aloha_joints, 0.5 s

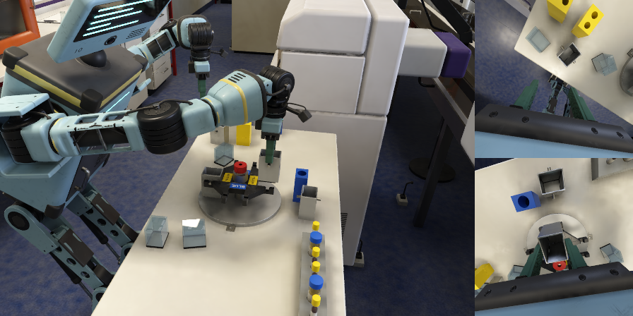R joints 126 2 -86 49 94 -99 48, 619 -32 175, -1 -1 -100, 0 -100 1, 43. L joints 150 77 -98 135 112 -101 81, 330 322 194, 0 0 -100, 36 -93 0, 59. Torso joints 398. Base. Camera 695 -970 727, -15 84 -52, 98 18 1
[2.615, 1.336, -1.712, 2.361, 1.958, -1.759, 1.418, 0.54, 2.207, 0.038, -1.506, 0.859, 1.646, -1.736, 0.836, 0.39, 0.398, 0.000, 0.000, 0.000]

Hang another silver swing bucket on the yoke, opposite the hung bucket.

[2.614, 1.336, -1.712, 2.362, 1.958, -1.759, 1.418, 0.54, 2.189, 0.033, -1.508, 0.861, 1.634, -1.719, 0.843, 0.30, 0.398, 0.000, 0.000, 0.000]
